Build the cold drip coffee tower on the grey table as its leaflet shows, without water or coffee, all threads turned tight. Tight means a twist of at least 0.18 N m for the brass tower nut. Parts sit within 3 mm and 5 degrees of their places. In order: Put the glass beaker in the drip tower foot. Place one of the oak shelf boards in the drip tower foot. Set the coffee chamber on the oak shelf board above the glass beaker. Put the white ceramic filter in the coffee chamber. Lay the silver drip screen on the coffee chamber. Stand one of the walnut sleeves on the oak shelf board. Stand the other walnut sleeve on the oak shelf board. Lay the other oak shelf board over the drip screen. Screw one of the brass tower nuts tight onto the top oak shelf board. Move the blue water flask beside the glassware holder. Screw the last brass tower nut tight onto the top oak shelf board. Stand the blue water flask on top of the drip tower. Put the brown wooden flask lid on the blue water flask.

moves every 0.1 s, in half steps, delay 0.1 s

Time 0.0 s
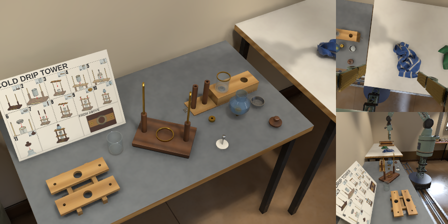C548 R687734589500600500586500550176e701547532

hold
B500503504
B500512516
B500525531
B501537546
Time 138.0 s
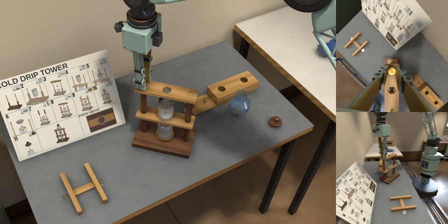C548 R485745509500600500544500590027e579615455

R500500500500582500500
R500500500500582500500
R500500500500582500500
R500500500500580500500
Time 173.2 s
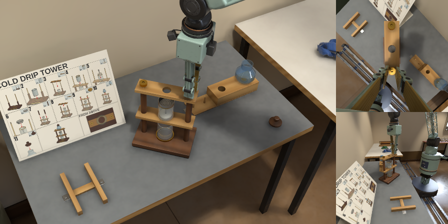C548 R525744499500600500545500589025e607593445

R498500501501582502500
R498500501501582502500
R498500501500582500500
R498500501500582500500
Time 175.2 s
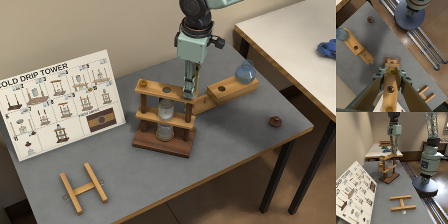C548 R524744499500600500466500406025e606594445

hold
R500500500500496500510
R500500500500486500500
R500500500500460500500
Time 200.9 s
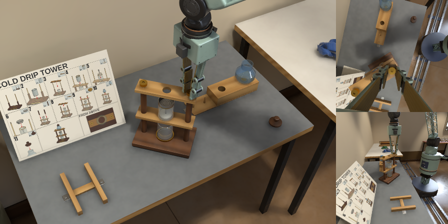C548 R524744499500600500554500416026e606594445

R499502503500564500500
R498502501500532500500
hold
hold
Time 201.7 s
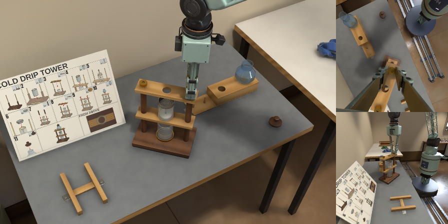C548 R524744499499600500488500401027e606594445

hold
R498500501500500500504
hold
R498500501501498502510
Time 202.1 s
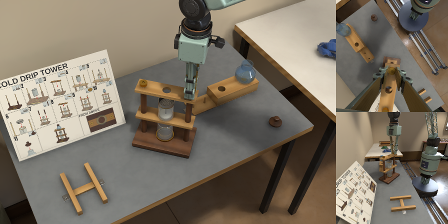C548 R524745499500600500477500403025e606594446

R500500500501496502500
R502498499500492500500
R500500500500468500500
R500500500500440500500
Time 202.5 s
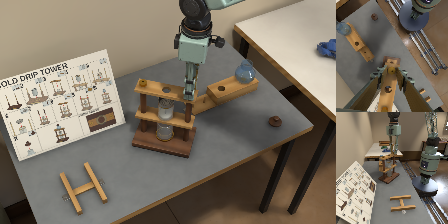C548 R524745499500600500480500402035e606594445

R500500500500424500500
R500500500500418500500
R500500500500418500500
R500500500500418500500
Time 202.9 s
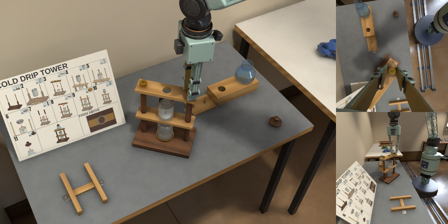C548 R524745499500600500531500405035e606594445

R500500500500418500500
R500500500500420500500
R500500500500420500500
R500500500500420500500
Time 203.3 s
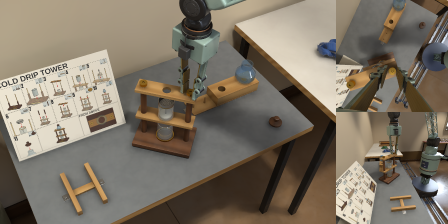C548 R524745499500600500581500441035e606594446

R500500500500444500500
R500500500500476500500
hold
R500500500500502500484
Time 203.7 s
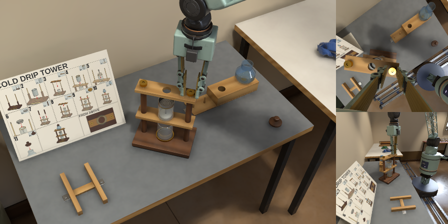C548 R524745499500600500598500478035e606594446

hold
hold
hold
hold
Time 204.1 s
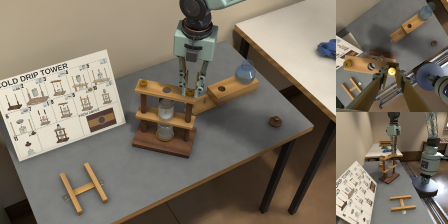C548 R524745499500600500597500477026e606594446

hold
R498500501500534500493
R498500501500566500504
R498500501500556500500
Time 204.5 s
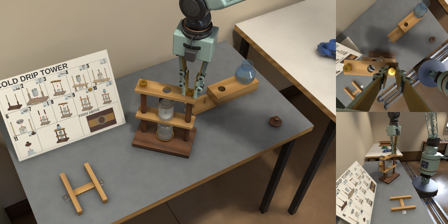C548 R525745499500600500592500462025e606594446

R497498499501526502500
hold
R498498501500504500500
hold
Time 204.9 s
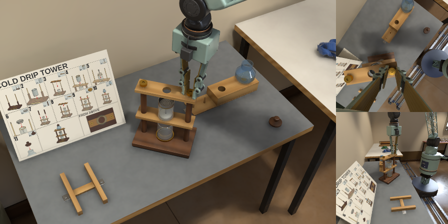C548 R525745499500600500585500447026e606594446

hold
R497498499501502502514
hold
hold
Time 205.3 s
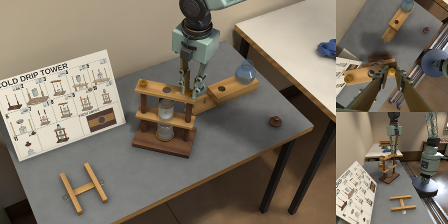C548 R524745499500600500584500446032e606594446

hold
R500498500
R500486500
R504472502500500500528
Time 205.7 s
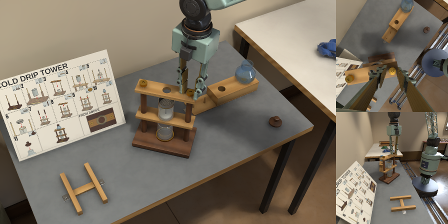C548 R524744499500600500584500445040e606594445

R508454509500496500500
R517454523500492500500
R534476542499486498500
R550504560499480498500
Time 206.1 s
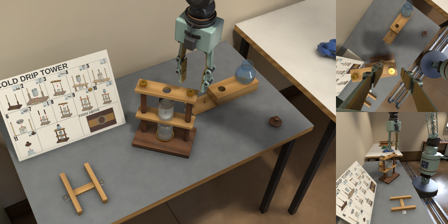C548 R527735502499600501586501449068e611591444

R559524574499474498500
R566528577500472500500
R565532580502472499500
R565532580502472499500
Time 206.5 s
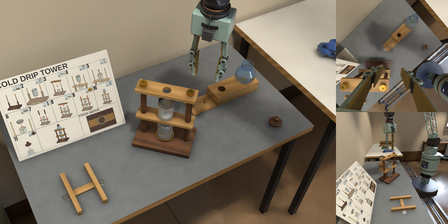C548 R540740518499600499594500467068e615592452

R565534580503472498500
R565534580503472498500
R565532580504472500500
R565532580503472498500
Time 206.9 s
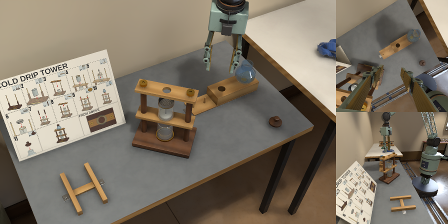C548 R554747535499600499599501488068e618595462

R567532578503472498500
R565534580503472498500
R565532580503472498500
R563532581503472498500
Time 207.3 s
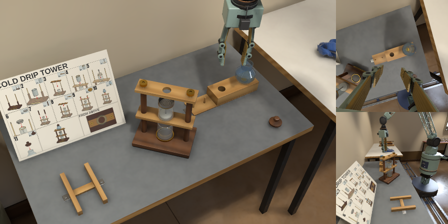C548 R568754552499600499600501509068e622599474

R565532580503472498500
R564534578504472500500
R557538571504474500500
R549544559503480498500
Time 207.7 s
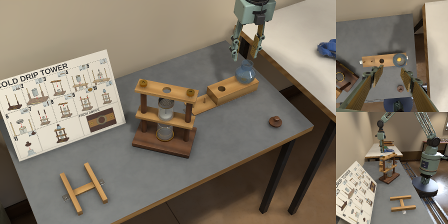C548 R582761569499600498595501530068e627605486

R530548540503488498500
R517546523503494498500
R505534508
R501522502503498498500
